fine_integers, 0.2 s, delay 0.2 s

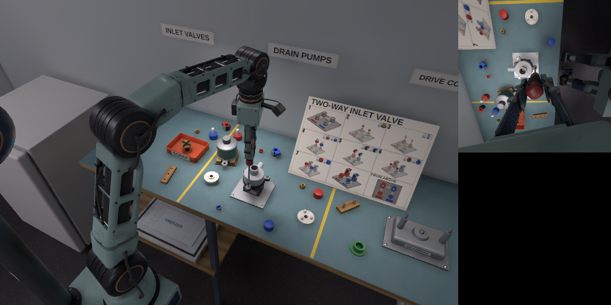R 482 -141 249, 1 -2 -100, -97 -24 -1, 33. Base. Camera -159 -410 868, 65 35 -68, 45 -89 -2
48181,-14065,24880,24716,-19304,294,3272,0,0,0

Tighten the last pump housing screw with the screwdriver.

48337,-13936,24860,30347,-8508,324,10,-12,-6,0
